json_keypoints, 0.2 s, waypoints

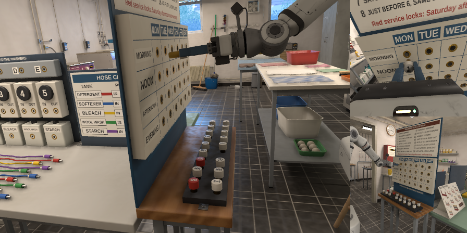R 627 257 1219, 98 18 -9, 17 -98 -7, 25. Camera 400 917 1249, 36 -89 -28, -93 -36 -7
{"arm": {"points": [508.9, 236.0, 1229.4, 622.7, 279.7, 1220.3, 630.4, 235.0, 1217.0]}}

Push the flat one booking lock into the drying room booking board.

{"arm": {"points": [516.4, 247.9, 1224.7, 634.2, 273.0, 1222.2, 636.7, 253.0, 1221.1]}}
